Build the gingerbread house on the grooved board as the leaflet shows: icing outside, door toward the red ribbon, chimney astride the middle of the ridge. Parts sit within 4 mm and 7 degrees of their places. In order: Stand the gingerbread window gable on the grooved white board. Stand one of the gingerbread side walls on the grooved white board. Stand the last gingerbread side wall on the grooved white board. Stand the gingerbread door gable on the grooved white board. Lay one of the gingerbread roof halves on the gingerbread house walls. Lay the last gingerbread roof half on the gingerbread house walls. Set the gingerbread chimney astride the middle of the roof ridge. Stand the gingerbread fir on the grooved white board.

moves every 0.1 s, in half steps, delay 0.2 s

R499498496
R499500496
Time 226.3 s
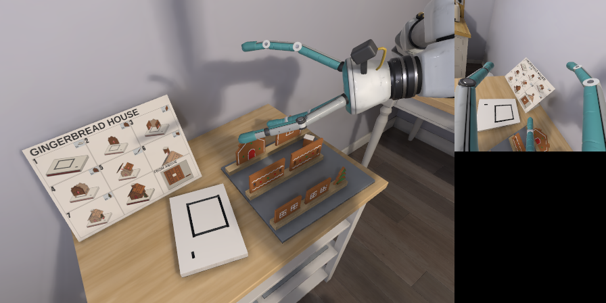C543 R509563351407527524525500597175t500404700i583548700m417548700e612571408

Re511504504
Re515500503
Re518496503
Re520494501
Re523492502
R500500497e525488502
Re527488500
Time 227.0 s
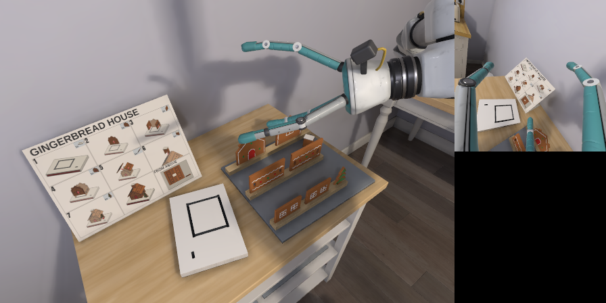C543 R509563350407527524525500597175t500404700i583548700m417548700e614570408

Re527486500
Re527486500
Re526484499
Re526484499
Re526482499
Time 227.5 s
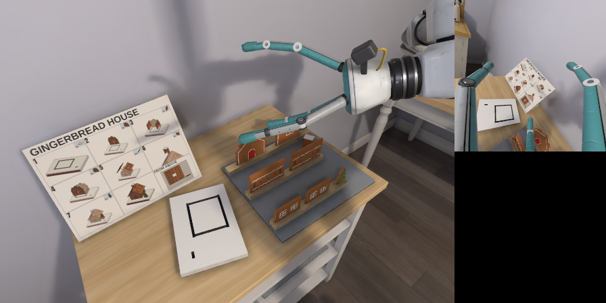C543 R509564351407527524525500597175t500404700i583548700m417548700e617566408

Re526482499
R500498497e526482499
Re521486500
R500496494e518490500
hold
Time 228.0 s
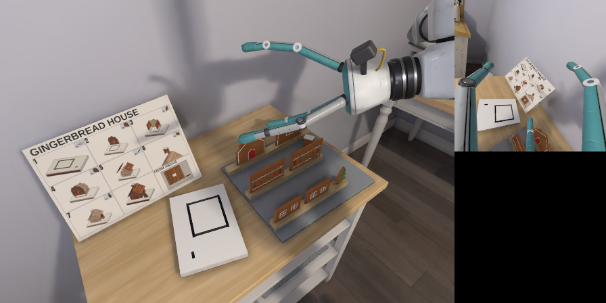C543 R509563351407527524525500597175t500404700i583548700m417548700e620563407

hold
hold
hold
hold
B507504500
B520512500
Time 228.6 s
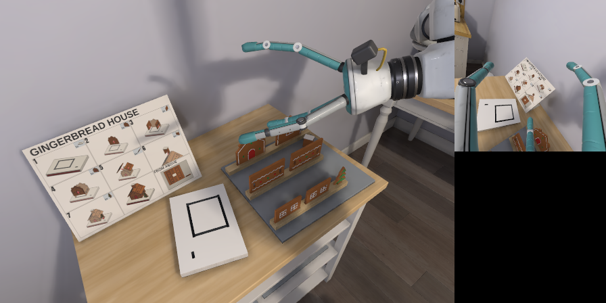C543 R509563350407527524525500597175t500404700i583548700m417548700e621562407

B533521500
B542526499
B545528499
B542525500
B532518500
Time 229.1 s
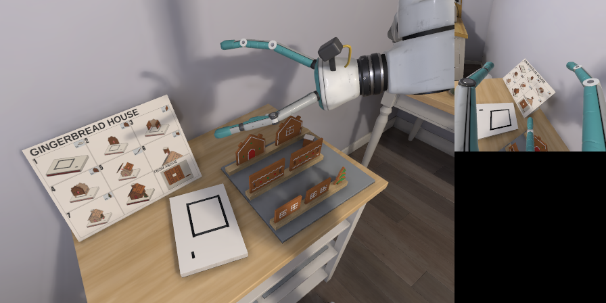C543 R493563355407527524525500597175t500404700i583548700m417548700e600562412

B517509500
hold
hold
hold
hold
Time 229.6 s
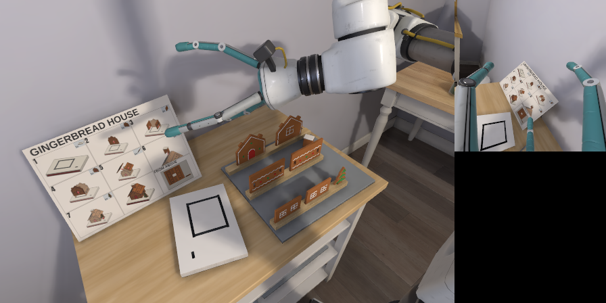C543 R480563358407527524525499597175t500404700i583548700m417548700e594562415

hold
hold
hold
hold
hold
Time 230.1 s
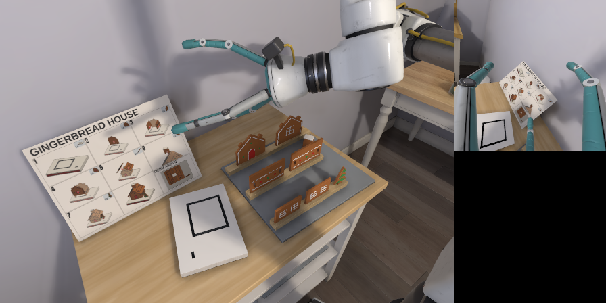C543 R481563358407527524525500597175t500404700i583548700m417548700e593562415

hold
R506514513503486495500t500504500i497498500m503498500
R513528531506474489500t500509500i492495500m508495500
R532540552497466484500t500512500i490494500m510494500
R551542562484468482500t500511500i490495500m510495500
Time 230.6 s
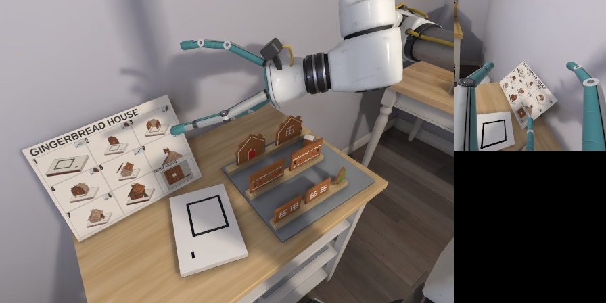C543 R481564359407529522522498598173t500407700i581546700m419546700e599562416

R556536565470478481500t500511500i490495500m510495500
R551528559462490480500t500511500i490495500m509495500
R542522551458502479500t500511500i491494500m509494500
R531522545456508477500t500511500i491494500m509494500
R524522540456512474500t500511500i491494500m510495500
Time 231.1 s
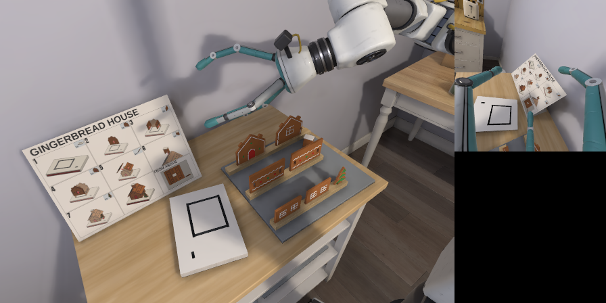C543 R490573370409542502507511599134t500427700i563537700m436537700e629561416

R521524537458516473500t500511500i490495500m510495500
R520526535459518472500t500511500i490495500m510495500
R519526534462518472500t500511500i490494500m510494500e513492497
R519526531464518471500t500512500i490494500m510494500
R518524530465518469500t500512500i490494500m510494500
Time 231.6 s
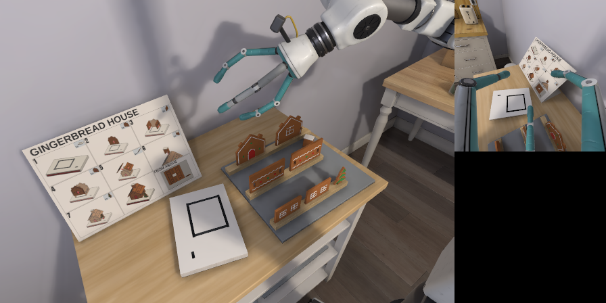C543 R496580379419558495522538590093t500448700i546527700m454527700e633561415

R516524528464518468500t500512500i490494500m510494500
R516524528464520468500t500512500i489494500m510494500
R516526528466520466500t500511500i489494500m511494500
R518524527468522467500t500506500i495497500m505497500
R518522527468522467500t500503500i496498500m504497500
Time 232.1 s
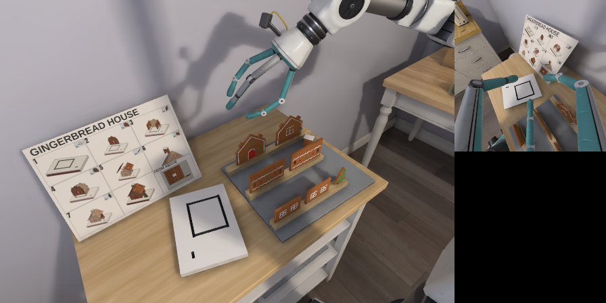C543 R500586384430571489540551576058t500466700i531518700m468518700e631559416

R518522527471524467500
R519520531471524467500
R519520531473526465500
R519520531475528466500
R520522533475530466500
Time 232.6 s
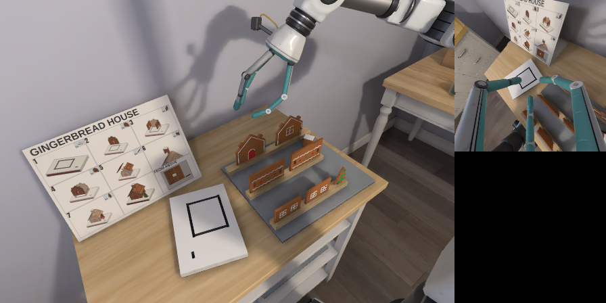C543 R505591390446582483563553557046t500471700i526515700m474515700e626559417

R520520533480532467500
R522520534482534468500
R520520535485536468500
R520522535487538466500
R520522535489540469500
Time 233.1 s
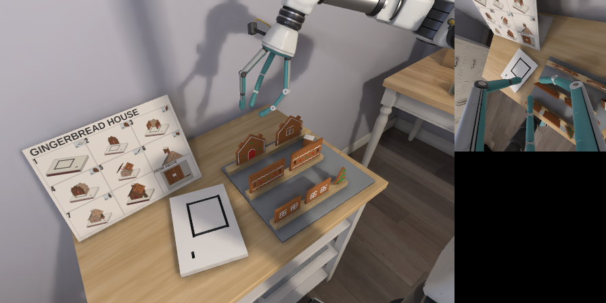C543 R510596397461590479584544533046t500471700i526515700m474515700e622557417

R521524537492540470500
R523524536496542471500
R523526536499542472500
R523526533502544472500e496484501
R522526534505544475500
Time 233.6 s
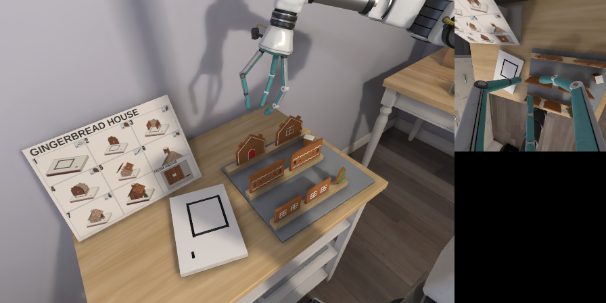C543 R515602405475595481596526506046t500471700i526515700m474515700e618556418

R523526533506544476500
R525528532509546477500
R523530530510546478500
R525532529513546478500
R524532527514544480500
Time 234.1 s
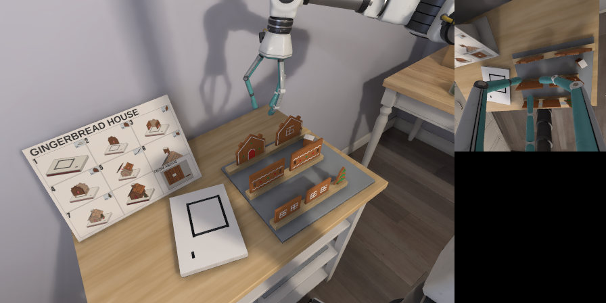C543 R521608413487599490597510476046t500471700i526515700m474515700e617553418

R524532527517544480500
R524534527519544479500
R522536526520544480500
R522538526521542479500
R524540524523540480500
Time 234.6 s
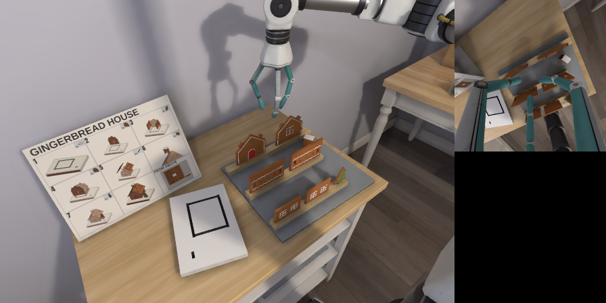C543 R526615420500600502586501448046t500471700i526515700m474515700e614553418

R525542526523540478500
R524542527524538476500
R523544530527536474500
R523542530526534472500
R522540528525530471500e445496495
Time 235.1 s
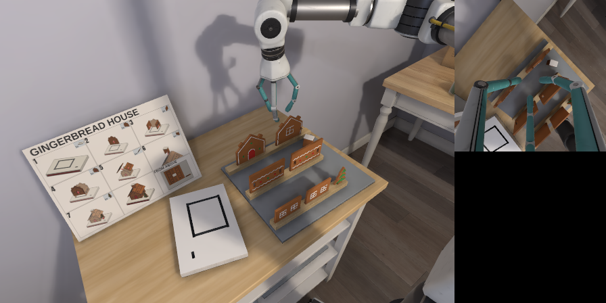C543 R532623427517598514568499427046t500471700i526515700m474515700e608553418

R521534527522526470500e441486493
R516520518517518477500e455486494
R509510511e479490497
hold
hold
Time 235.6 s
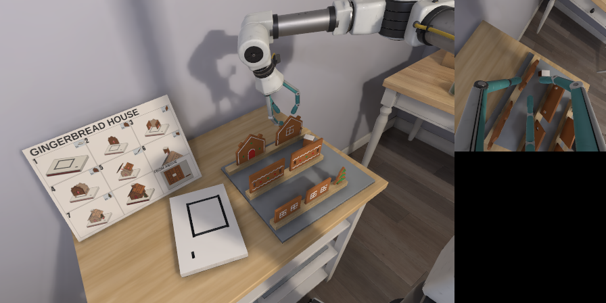C543 R537630433538590523553499415046t500471700i526515700m474515700e598552417

hold
R499496496
R500500497t500506500i495497500m505497500
R506510500
R510522505t500506500i495497500m505497500
R516536510t500506500i495497500m505497500
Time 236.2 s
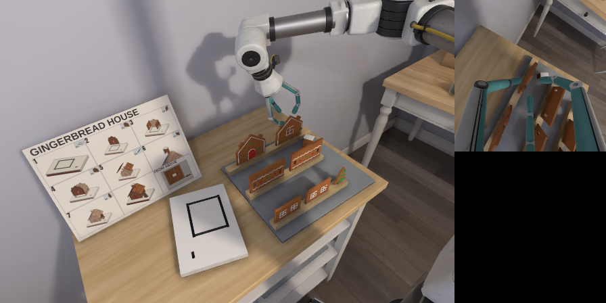C543 R538631434539589524553500415037t500476700i522513700m478512700e598552417

R519544513t500506500i495497500m505497500
R520546514t500506500i495497500m505497500
R519542513t500506500i495497500m505497500
R518538508t500506500i495497500m505497500
R515532505t500506500i495497500m505497500
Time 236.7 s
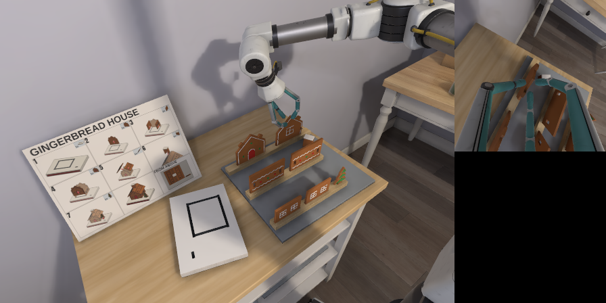C543 R541638436539589524553500415021t500484700i515509700m485508700e600555417

R512526505t500506500i495497500m505497500
R508516503t500501500i495497500m501500500
R506510500t500500499i495496499
Ri495495499
Rt500509497i492494497m509494497
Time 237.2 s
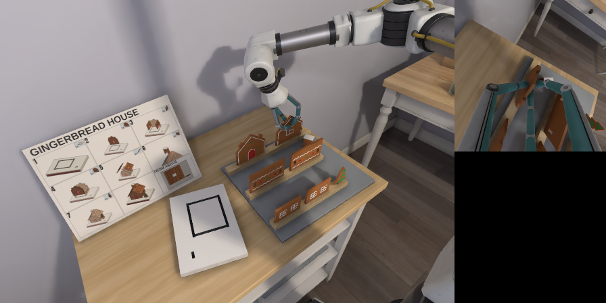C543 R543644438539589524553500415009t500489700i508506700m490507700e602558417

Rt500524490i477485487m526484487
Rt500536483i462476475m539476476
R500496497t500539480i459472471m540474473
R500490497
R500480497t500536482m538473474
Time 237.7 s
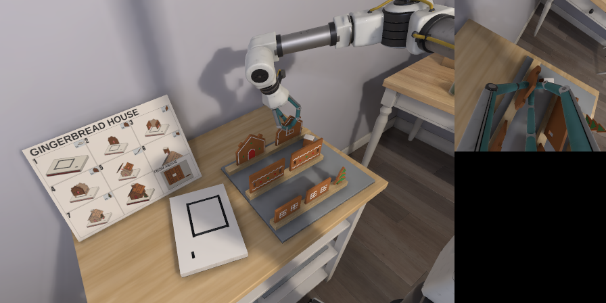C543 R544645438539589524553500415001t500492698i503505699m496505698e602558417

R500470497i461471472
R499464496
R497462497i460473472m540474473
R497468497
R500478497
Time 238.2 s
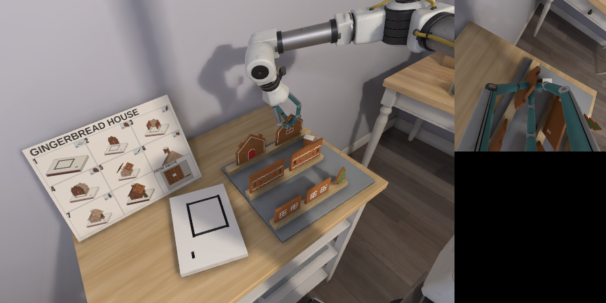C543 R544641438539589524553500415001t500492698i502505698m496505698e602556417

R500488497
hold
hold
hold
hold
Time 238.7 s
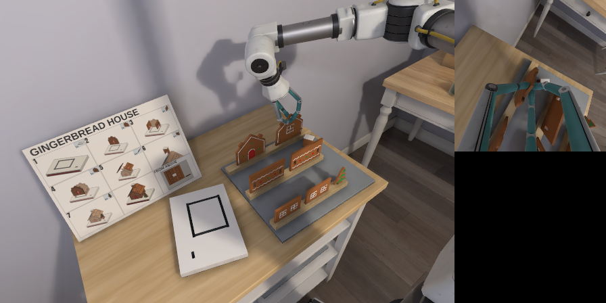C543 R544638438539589524553500415001t500492698i502506698m496506698e603555417

hold
R499496493
R499494493
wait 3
R496474490497494503500
R487450479494484505500
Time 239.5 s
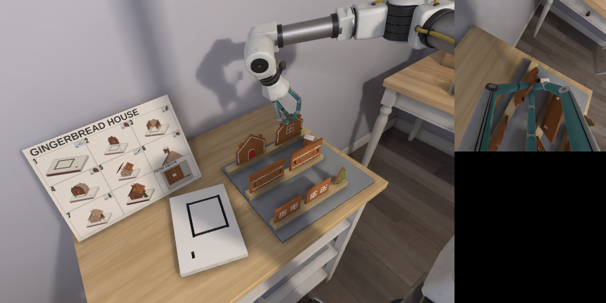C543 R544637438539589524553500415001t500492698i502506698m496506698e602555417

R473424457492472509500
R458412436491462511500
R445414415489456512500
R433420402489454512500
R427432391489452512500
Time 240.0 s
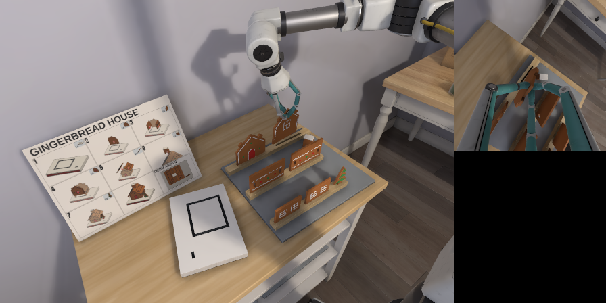C543 R537625430529592526567499426001t500492698i502506698m496506698e604549417

R421440388492450512500
R420450384492450512500e459476493
R419460382495450512500
R418468381496450514500
R416480379498448513500
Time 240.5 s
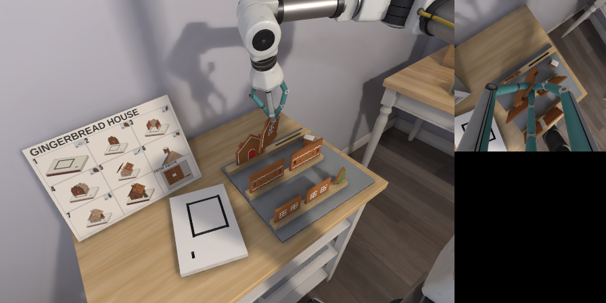C543 R519614406510596528590503456001t500492698i502506698m496506698e596544416

R416488379501448513500
R416498379503448513500
R419512379505450512500
R420526384506450513500
R427550391508450512500
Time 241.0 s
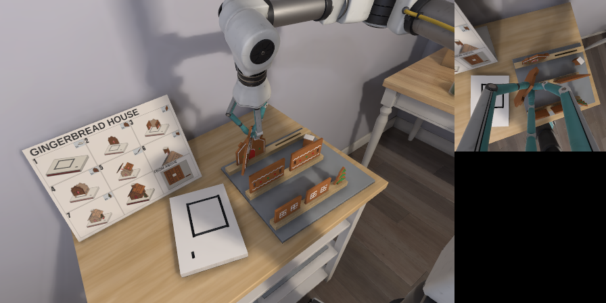C543 R503613386494595530598510486001t500493698i502506698m496506698e582543412

R435570403508450512500
R453588424509454511500
R467590447509462511500e479542491
R484584469508472509500e490534495
R493568482505480506500e500528500
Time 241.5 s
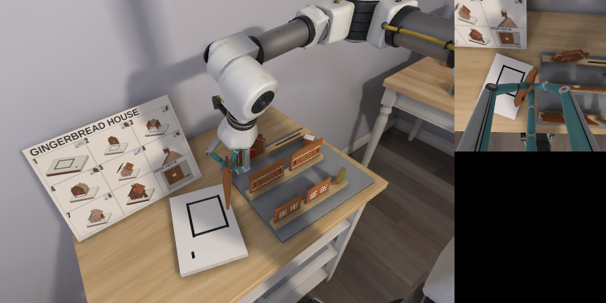C543 R490626368478593531597517518001t500493698i502506698m496506698e570550407

R498544491503488503500e504520502
Re508516503
hold
hold
hold
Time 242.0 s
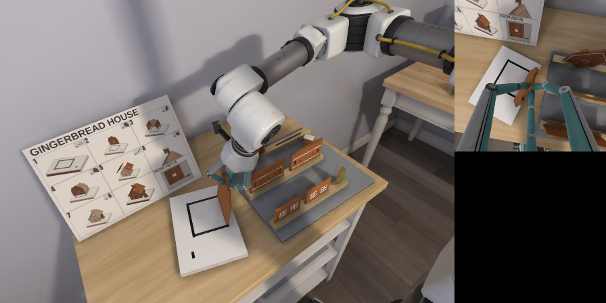C543 R489635367473591531594519527001t500493698i502506698m496506698e569554407

R500498497
R500498497
R499500498502498499500
R497502500503496497500
R494502502
R496504501503496497500
R497504500
